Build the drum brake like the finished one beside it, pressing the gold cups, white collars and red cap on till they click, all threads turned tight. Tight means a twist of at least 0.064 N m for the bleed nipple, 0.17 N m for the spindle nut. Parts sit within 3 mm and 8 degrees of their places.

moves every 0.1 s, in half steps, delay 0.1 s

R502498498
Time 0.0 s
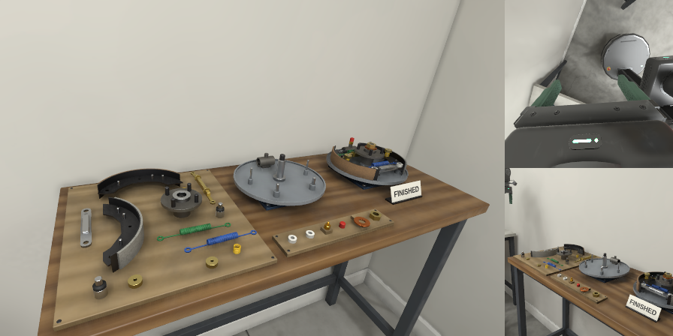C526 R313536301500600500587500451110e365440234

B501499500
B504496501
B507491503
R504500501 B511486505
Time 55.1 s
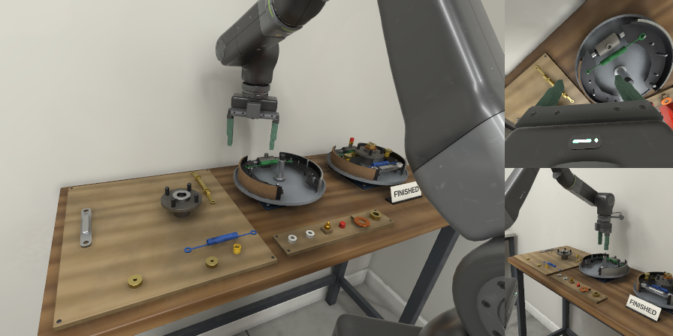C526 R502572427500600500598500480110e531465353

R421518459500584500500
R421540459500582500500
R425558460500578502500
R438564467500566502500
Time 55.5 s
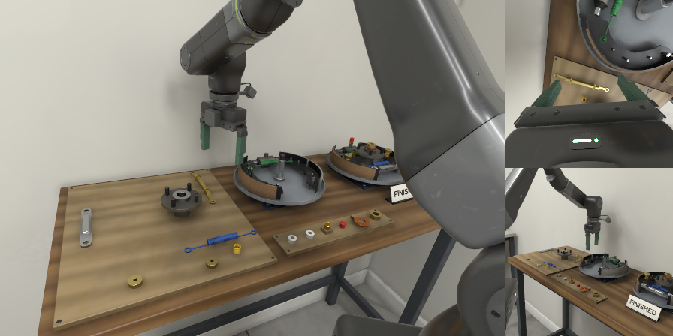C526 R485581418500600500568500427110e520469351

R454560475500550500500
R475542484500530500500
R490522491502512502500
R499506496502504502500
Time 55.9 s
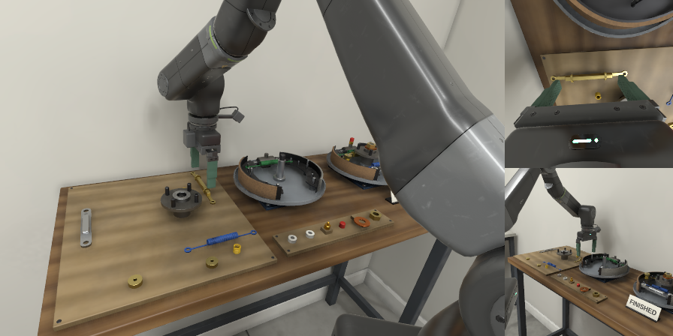C526 R477591415500600500547500412110e514474352

hold
hold
R502516500
R502532500
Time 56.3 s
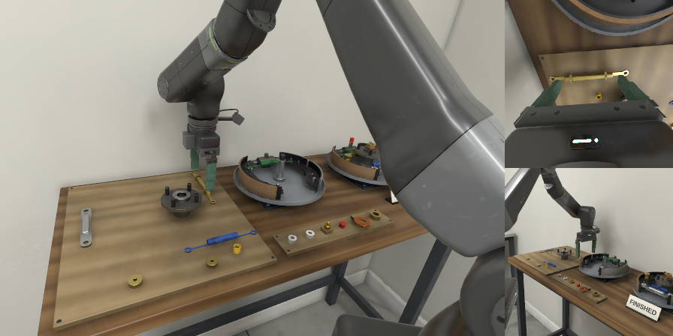C526 R478593415500600500547500412110e514475353

R502528498
R502512498
hold
R500500498
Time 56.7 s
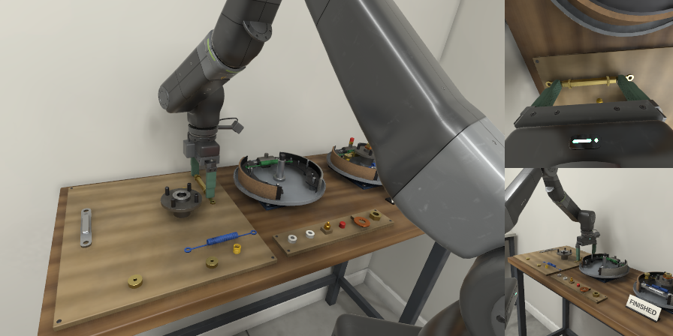C526 R478597415500600500547500412110e512477354

R500498498500500500460
R500498498500500500460
R502498498500500500460
hold
R502498498500500500460
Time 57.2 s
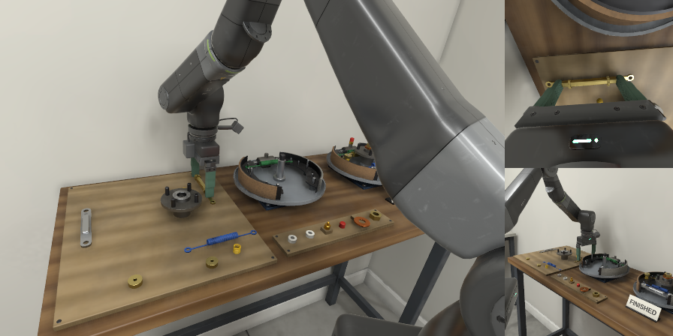C526 R477597415500600500547500412103e512478354

R501498496500500500490
R501498496500500500490
R500498498500500500490
R502498498
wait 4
R502486498
R504470499500496500500
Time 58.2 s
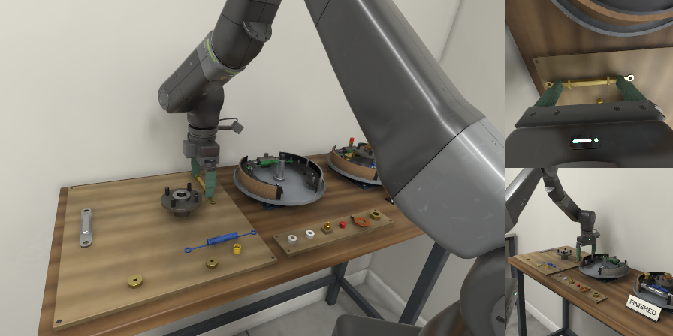C526 R478597415500600500547500412103e513477354

R518440504500482500500
R537414508500466500500
R561402518500446500500
R579404524500428500500
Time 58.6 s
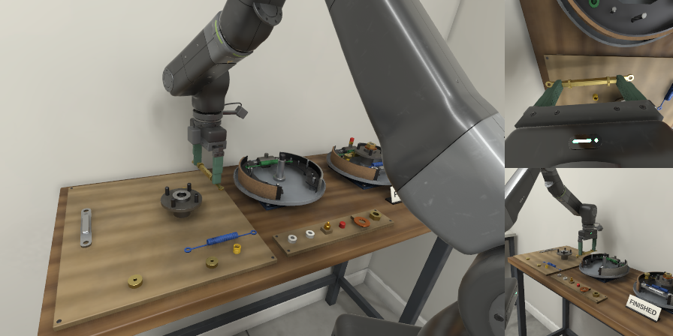C526 R483583417500600500563500422103e521468350

R588426528500418500500
R592450529500412500500
R592476529500412500500
R592494529502414500500
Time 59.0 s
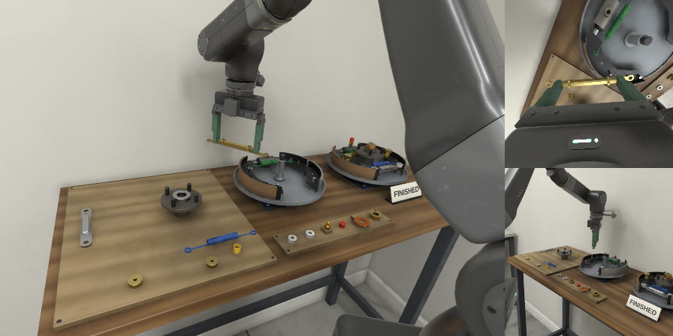C526 R505568424499600499598500483103e533461350

R588512528502416498500
R582526525500422498500
R561546518500442498500
R540554511502462500500
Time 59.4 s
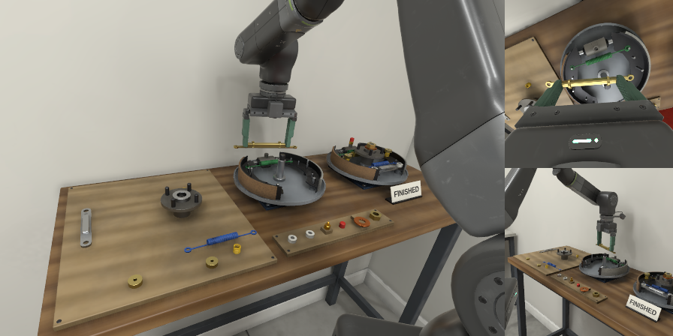C526 R522575430500600500593500537103e540463356

R520544503500480500500
R508524500
R500508498
hold
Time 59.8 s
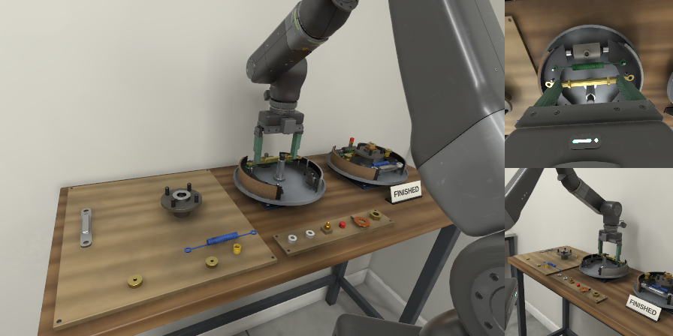C526 R525582431500600500589500546103e539466359

hold
hold
R502498498
R502500498502500500500
R502502498
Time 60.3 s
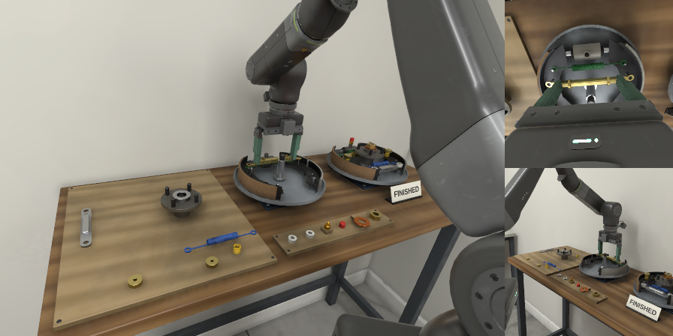C526 R525582431500600500589500545103e539466359

R500506498
R500508498
R502508498
R502508498
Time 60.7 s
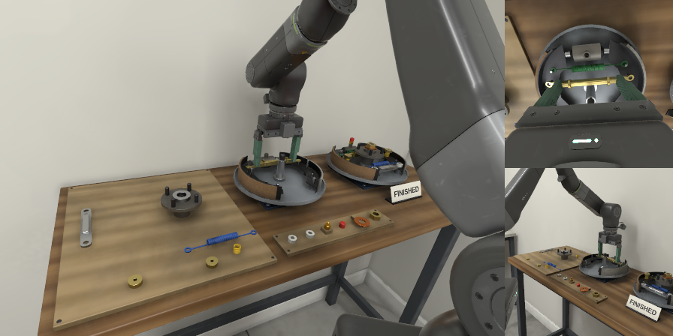C526 R525584431500600500589500545103e539467360

R502508498
R500508498
R501506496
hold
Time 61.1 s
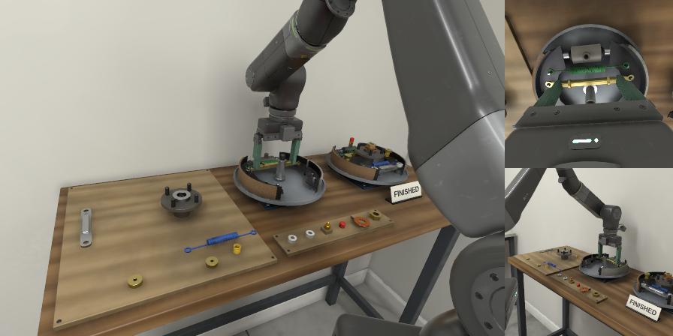C526 R525586431500600500589500545103e539468361

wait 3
R502500498500500500510
R502500498500500500506
hold
hold
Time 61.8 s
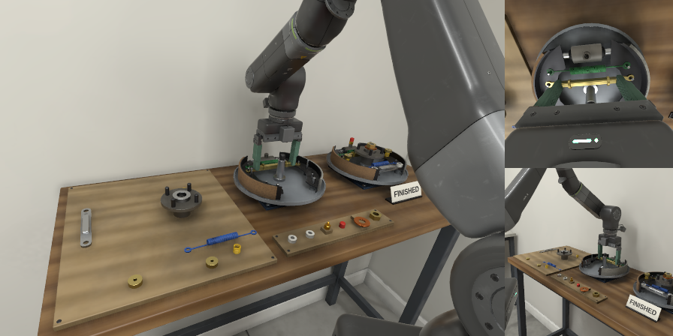C526 R525586431500600500589500545109e539468361

hold
hold
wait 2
R500486498
R500470492
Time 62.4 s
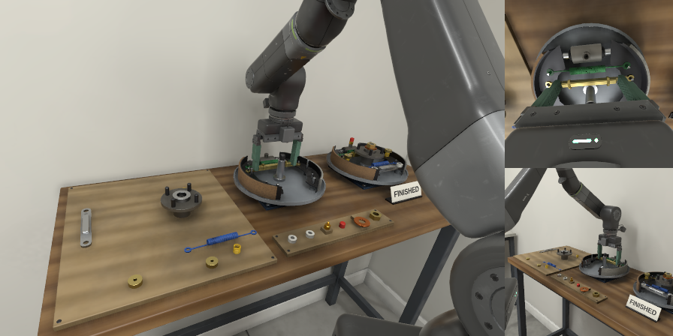C526 R525585431500600500589500545109e539467361

R491442475
R482420453
R471428422
R460450396500498500462
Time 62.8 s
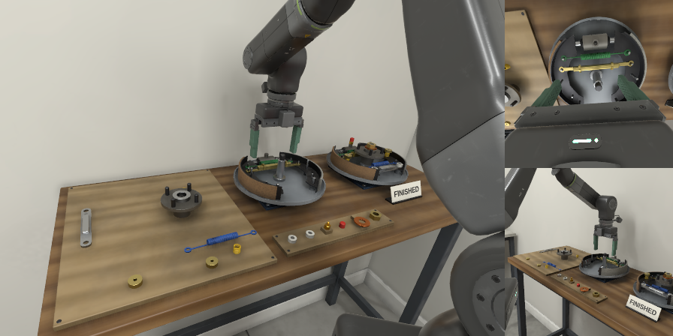C526 R520572420500600501589500545109e540457348

R453474383
R450494378
R450520376
R450540376498498502500
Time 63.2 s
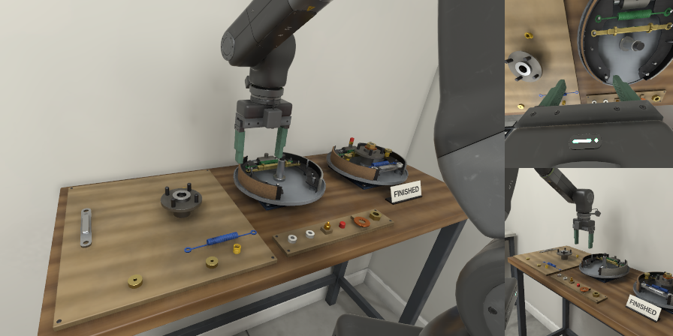C526 R509570394500600501589499546071e538449332

R450560378
R453572383
R461574401
R472568426500498500500
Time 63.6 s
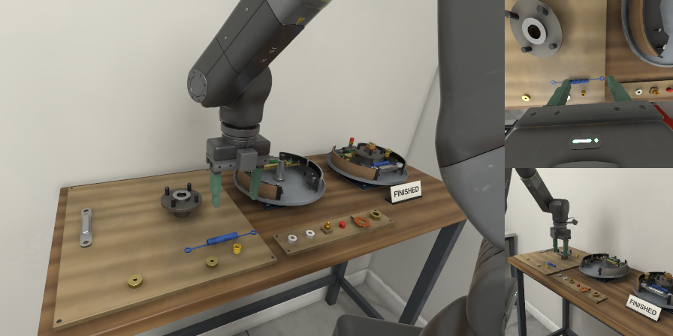C526 R498585370500600500588500547071e528451325

R483548457
R494526480
R501510494
hold
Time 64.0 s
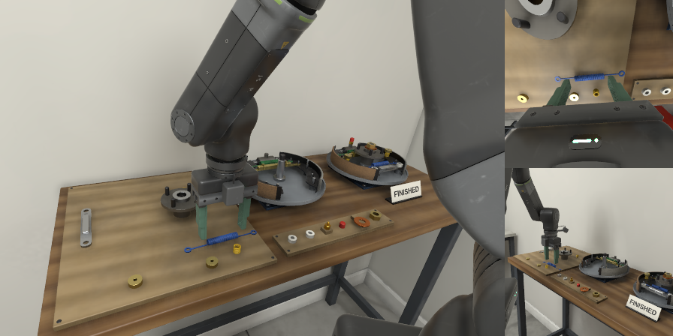C526 R496592364500600501588499548071e522454325

hold
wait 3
R502500502
hold
hold
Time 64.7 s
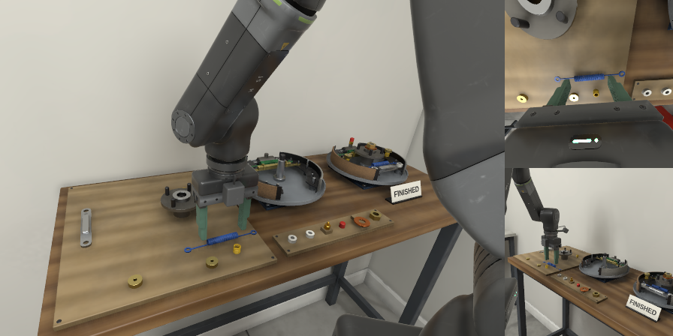C526 R496592364500600500588500548071e522454326

hold
R502514498
R502526498
R502524500
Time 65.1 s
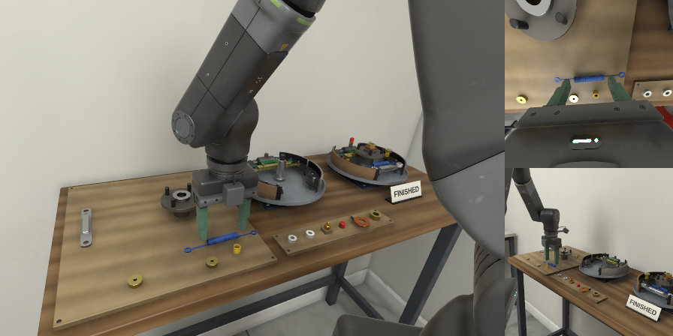C526 R496595364500600500588500548071e520455327

R502512500
R502504498
hold
hold
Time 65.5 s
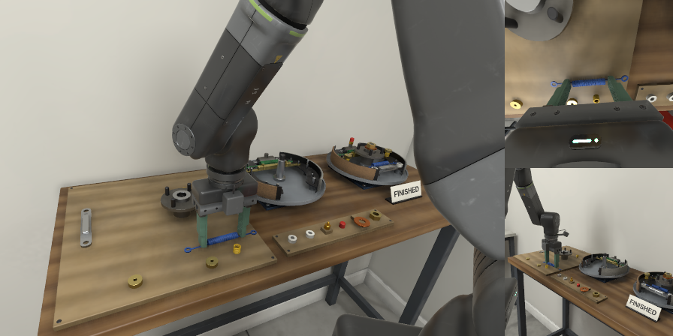C526 R496597364500600500588500548071e519456328

R500500500500500500460
R502500500500500500460
R502498498500500500460
R502498498500500500460
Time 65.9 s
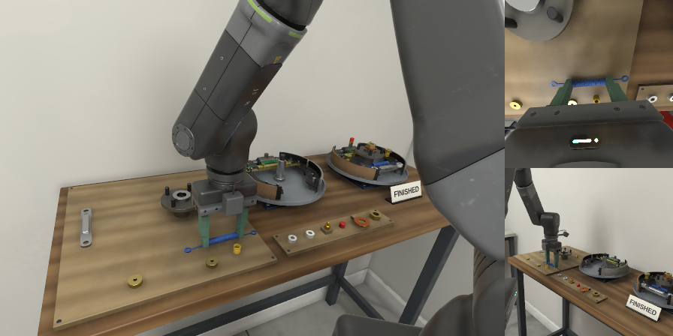C526 R496597364500600500588500548063e519457328

R500498500500500500490
R500498500500500500490
R502500498500500500490
hold
hold
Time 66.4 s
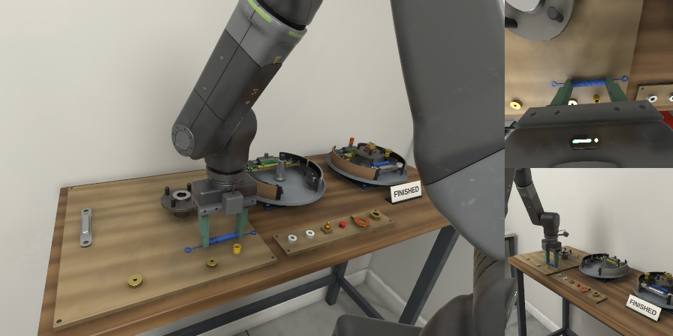C526 R496597364500600500588499548063e519457328

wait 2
R502488500
R505474503
R516448518
R529426535
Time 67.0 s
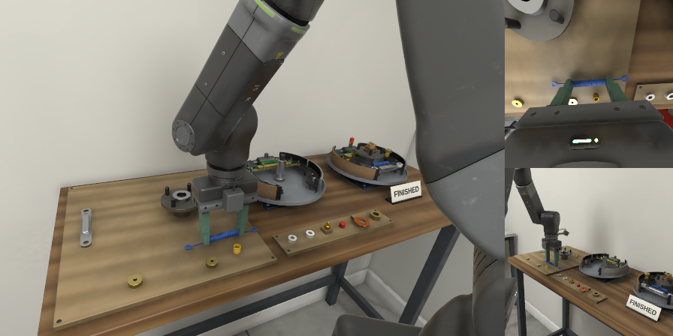C526 R497594365501600500588499548063e524453326

R548420560
R561428582500502500500
R570454596
R576480599
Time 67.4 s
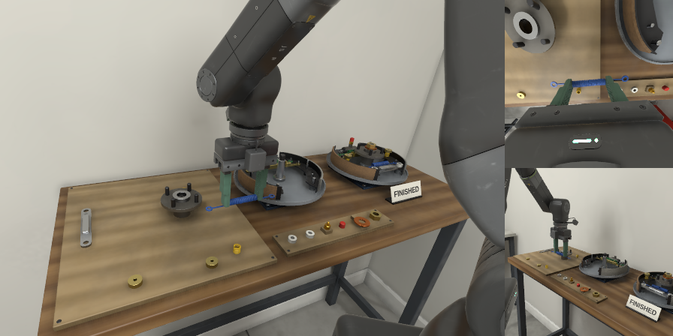C526 R508577380500600500588500547063e537448328

R576496599
R576500599500502500500
R573502593
R565504583502502498500
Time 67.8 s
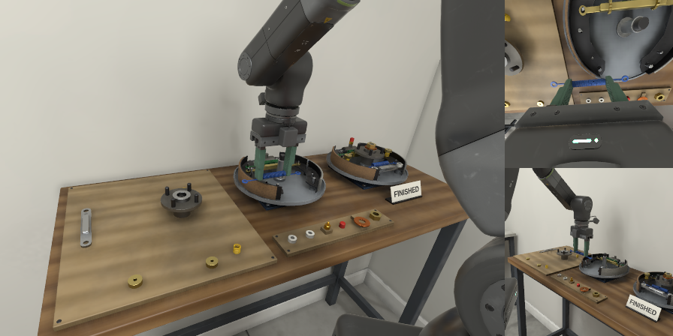C526 R524576401499600499589501546063e543452341

R546514560
R529524535
R513524515
R503520503
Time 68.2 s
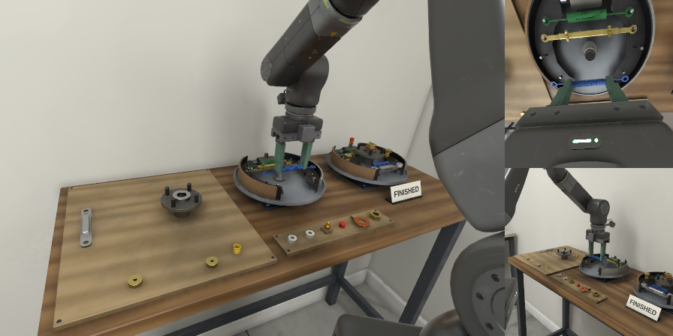C526 R534580413500600500589500546063e545456349

R500510498
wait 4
R501498496
hold
R501498496
hold
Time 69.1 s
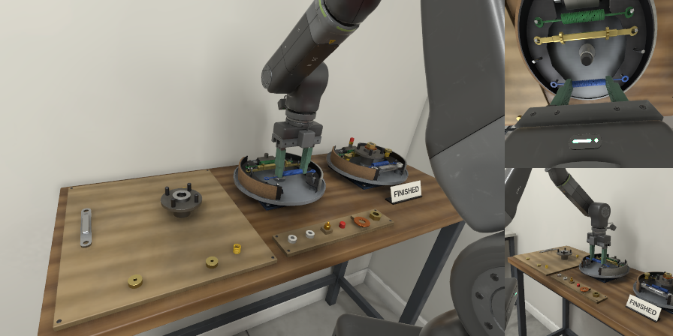C526 R533582413500600500589500546063e544457350

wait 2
R502500498
R502502498
R502504498
R502508498
R502510498
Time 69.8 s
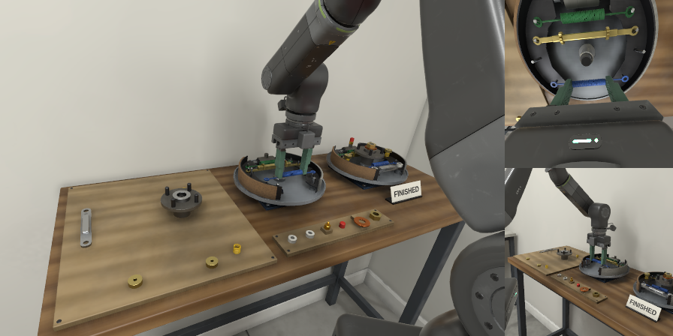C526 R534584413500600500589500546063e544458351

R500510498
R500508498
R501508496
R503508497
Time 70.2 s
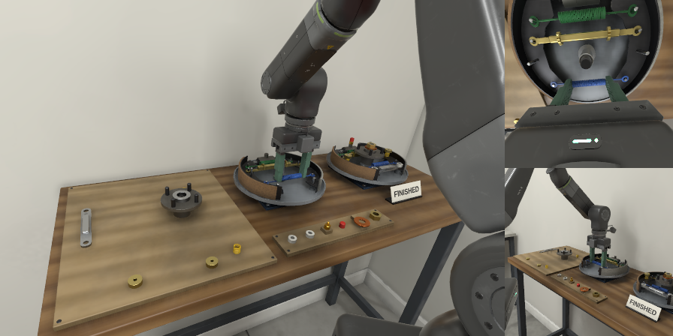C526 R534586413500600500589500546063e543459352

hold
hold
R500500498500500500510
R500500498500500500506
hold
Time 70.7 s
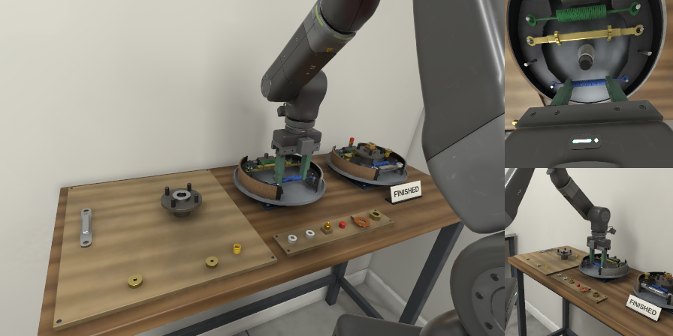C526 R534587413500600500589500546063e543459352

hold
hold
hold
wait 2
R500486498
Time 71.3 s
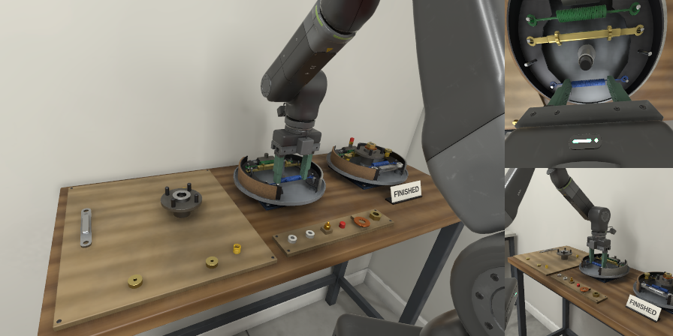C526 R534587413500600500589500546069e543459352

R495472495500502500500
R476466486500510500497
R454470475500520500500
R424480464500534500500
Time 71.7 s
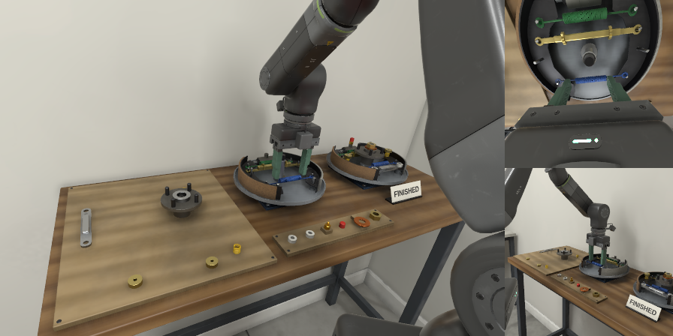C526 R528581411500600500592500538069e542456347

R400492453500544500500
R387498447500548500500
R383498445500550502500
R383498445502552502500
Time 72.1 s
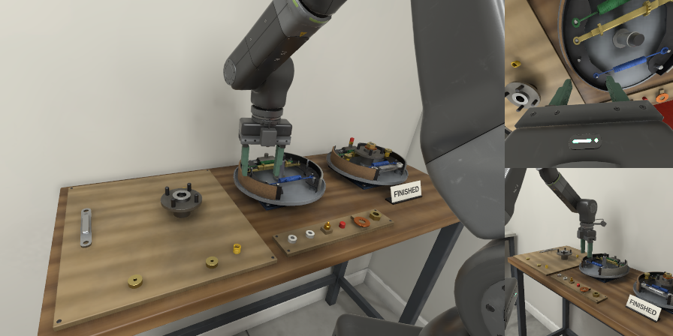C526 R507580402501600500600499509066e531456340

R383498445502552502500
R383500445500550502500
R383500445500550502500
R383498445500552502500
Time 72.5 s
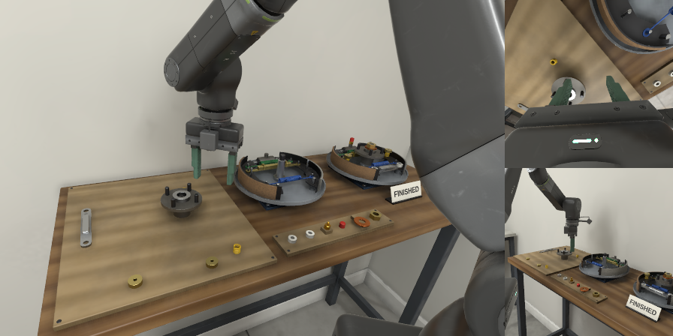C526 R477580388500600500594500465066e519459334

R383498447500552502500
R383498447500552502500
R383502445500552502500
R385512445500550502500
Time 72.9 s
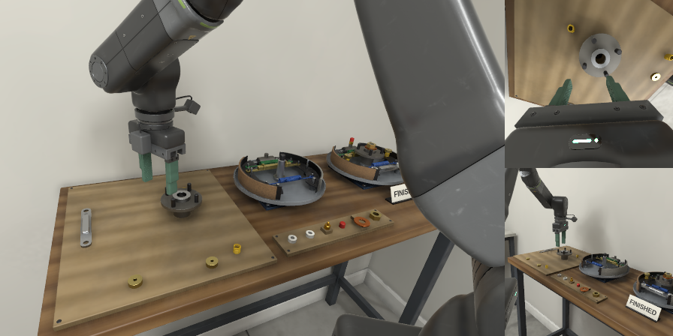C526 R451580377500600500573500432066e506465327

R391524448500548502500
R407540458500540500500
R431552468500532500500
R461544481500518502500
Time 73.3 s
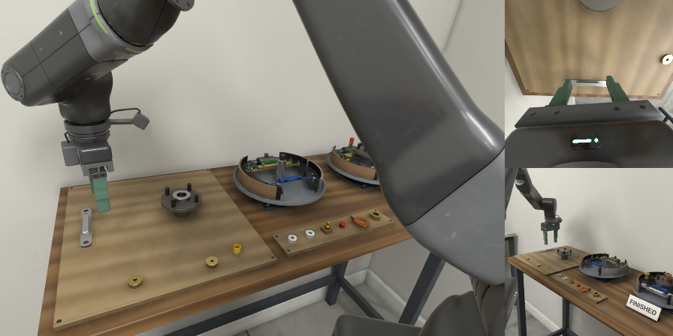C526 R431587368501600500551500414066e492477324

R485524493500508502500
R498508500
hold
hold
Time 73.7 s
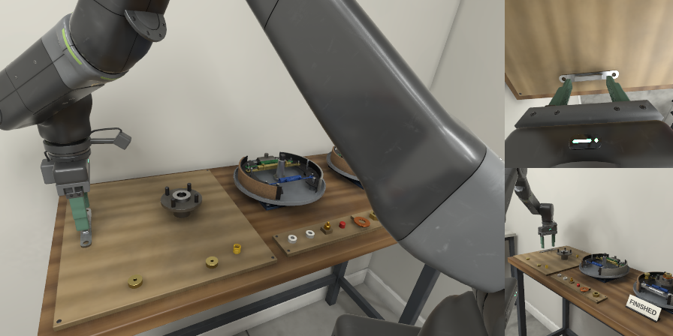C526 R428592367500600500545500411066e490479324

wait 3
R504498501
hold
R502498500
hold
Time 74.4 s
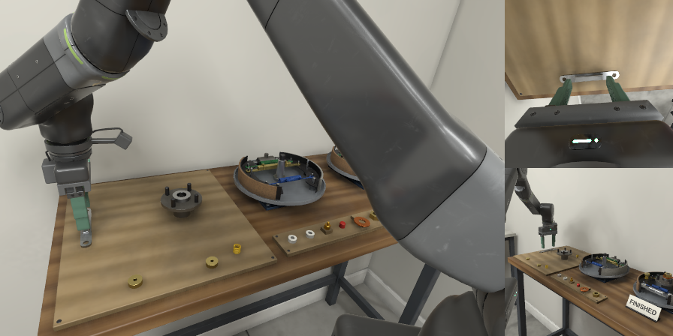C526 R428592367500600500545500411066e490479324

hold
R502512498
R502524498
R502522500
R502512500
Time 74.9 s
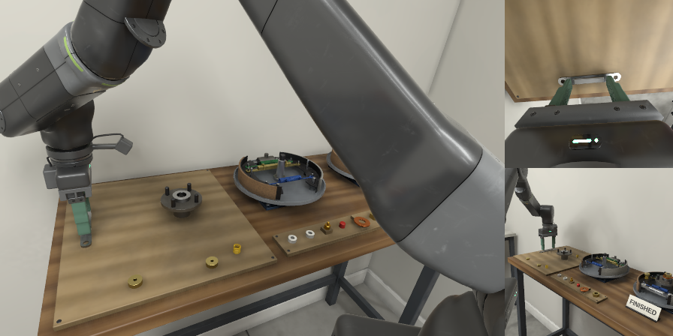C526 R428596367500600500546500411066e489481325

hold
R502500498
R502500498500498500460
R500498498500498500460
R500498500500500500460
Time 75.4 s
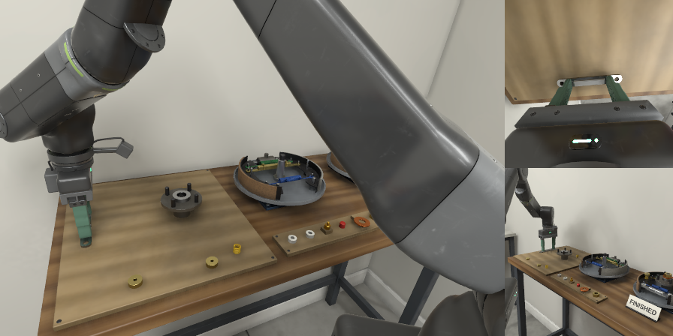C526 R428597367500600500546500411066e489482325

R502498500
R502498500500500502490
R502498500500500502490
R502498498500500500490
